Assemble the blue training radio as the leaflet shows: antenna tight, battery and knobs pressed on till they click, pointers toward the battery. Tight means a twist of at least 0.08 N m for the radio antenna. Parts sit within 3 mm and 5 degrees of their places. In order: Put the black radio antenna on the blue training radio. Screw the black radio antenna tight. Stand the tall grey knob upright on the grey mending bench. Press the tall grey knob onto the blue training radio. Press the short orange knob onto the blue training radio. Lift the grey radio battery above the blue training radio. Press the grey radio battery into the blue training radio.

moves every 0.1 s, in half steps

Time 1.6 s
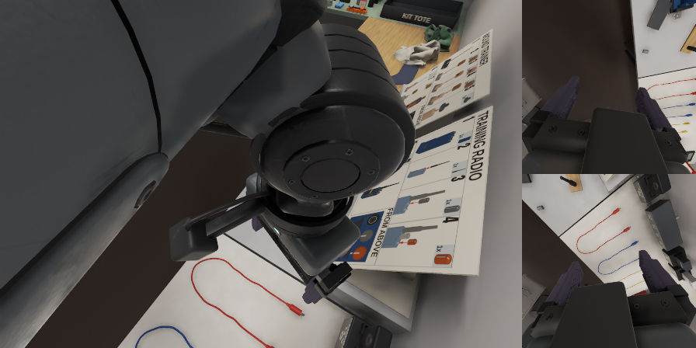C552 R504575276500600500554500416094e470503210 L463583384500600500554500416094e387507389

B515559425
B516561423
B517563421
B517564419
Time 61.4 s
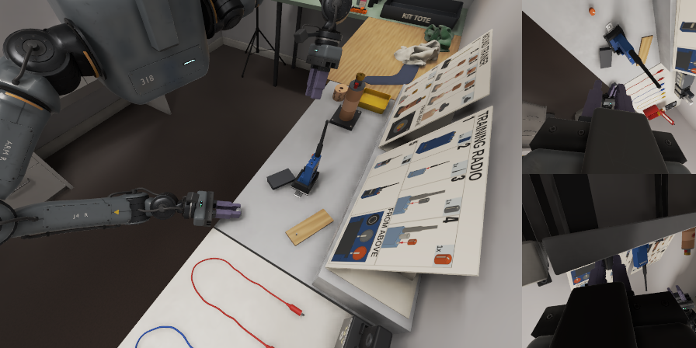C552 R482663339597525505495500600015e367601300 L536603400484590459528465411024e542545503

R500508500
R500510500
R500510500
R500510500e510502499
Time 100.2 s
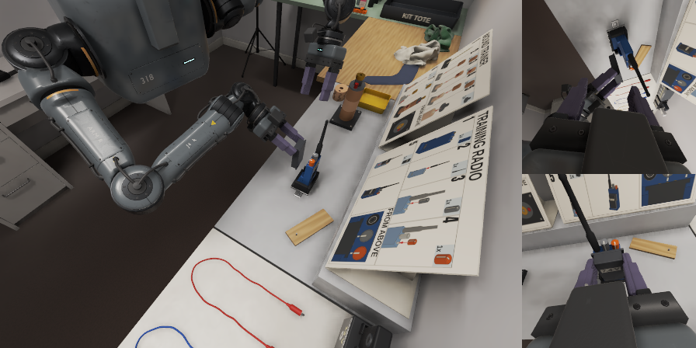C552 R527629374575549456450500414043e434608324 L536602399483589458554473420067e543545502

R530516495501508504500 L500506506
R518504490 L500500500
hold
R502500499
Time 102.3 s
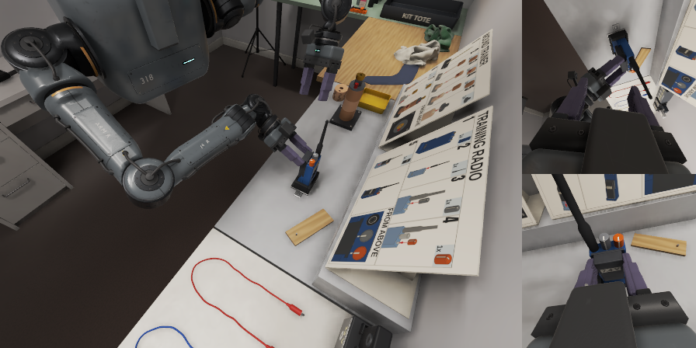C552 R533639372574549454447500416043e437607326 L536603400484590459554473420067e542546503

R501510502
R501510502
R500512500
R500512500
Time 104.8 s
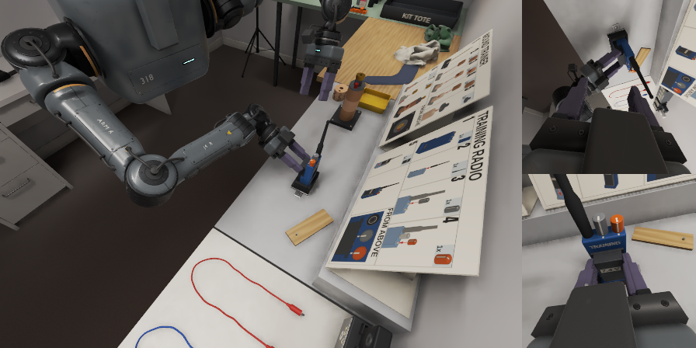C552 R534646372574548453447500415043e439605326 L536603400484590459554473420067e542546503

R498492501
hold
hold
hold
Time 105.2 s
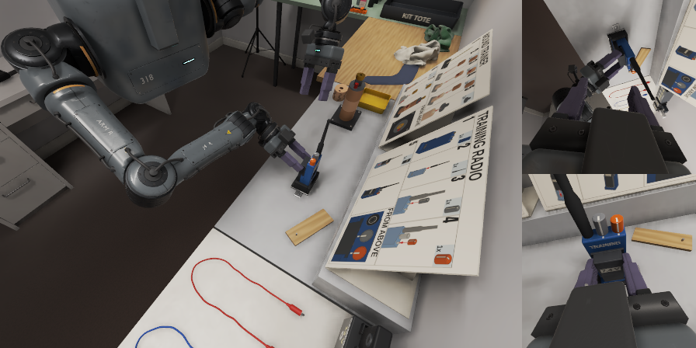C552 R533645372574549453447500415043e439605326 L536603400484590459554473420067e542546503

R499504503
R499506503500500500514
R498504501
hold
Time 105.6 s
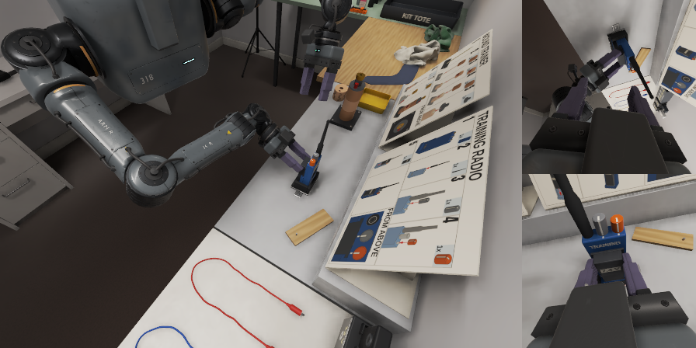C552 R533646372574548453447500415043e439604326 L536603400484590459554473420067e542546503

hold
hold
hold
R500502500
hold
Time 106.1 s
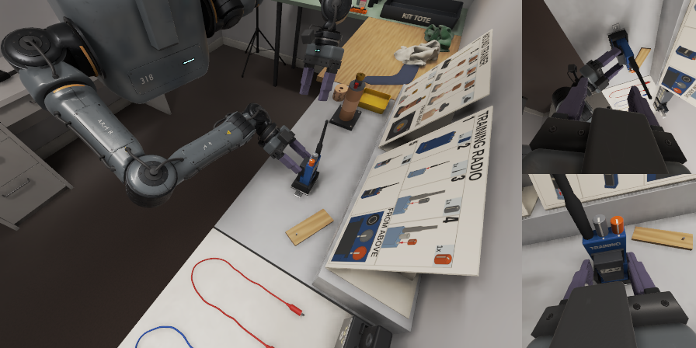C552 R533646372574549453447500415057e439605326 L536603400484590459554473420067e542546503

hold
hold
R484490509
R469476520
R454454529
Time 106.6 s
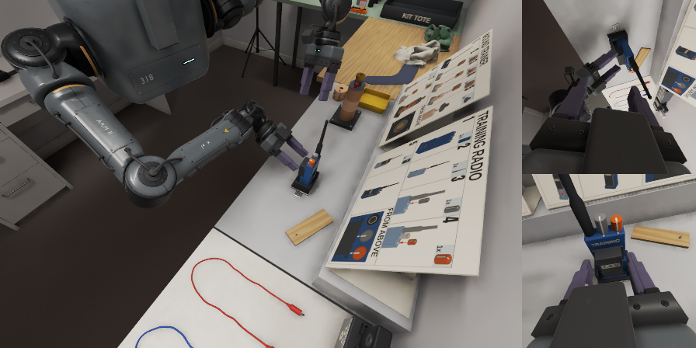C552 R531645373574549453447500415057e438605326 L536603400484590459554473420067e542546503

R449434532
R454430529
R463438524
R476456516
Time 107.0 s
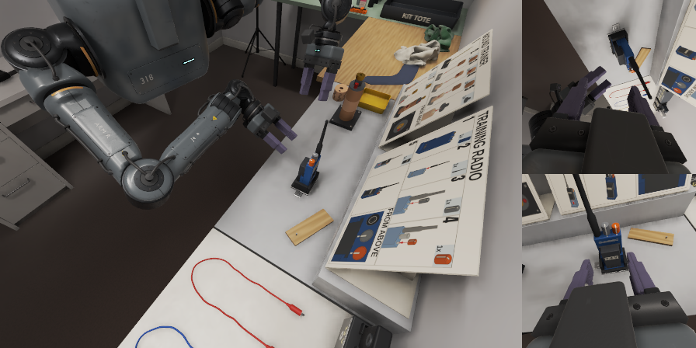C552 R520630380574549454447500415057e437607326 L536603400484590458554473420067e542546503

R484472509
R493486504500500500500
hold
hold
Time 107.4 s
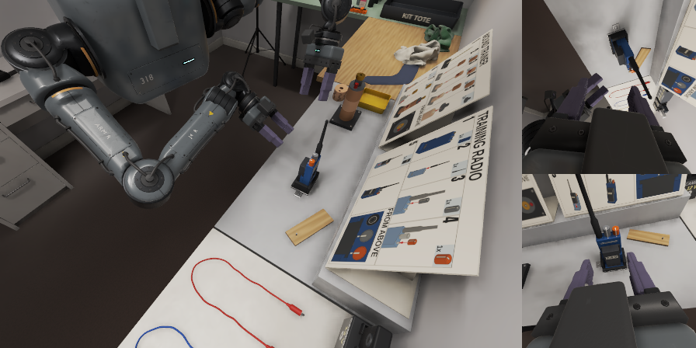C552 R518626382574549454447500415057e437608326 L536603400484590459554473420067e542546503

hold
hold
hold
hold
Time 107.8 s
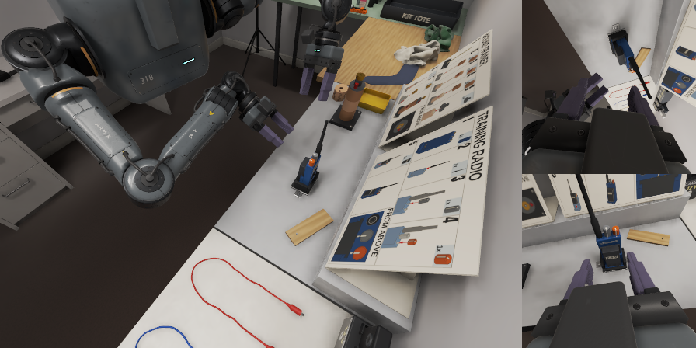C552 R518626381574549454447500415057e437608326 L536603400484590459554473420067e542546503

hold
hold
hold
hold
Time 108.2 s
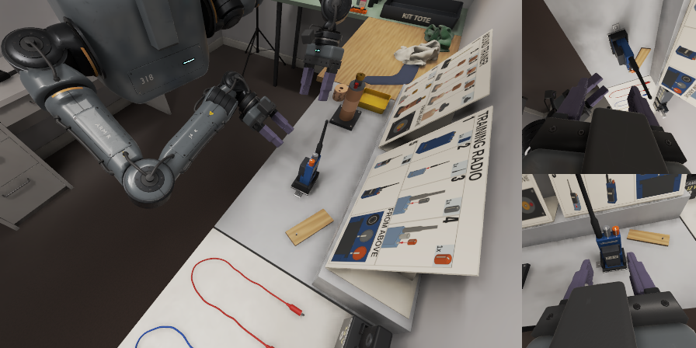C552 R518626381574549454447500415057e437608326 L536603400484590459554473420067e542546503

done
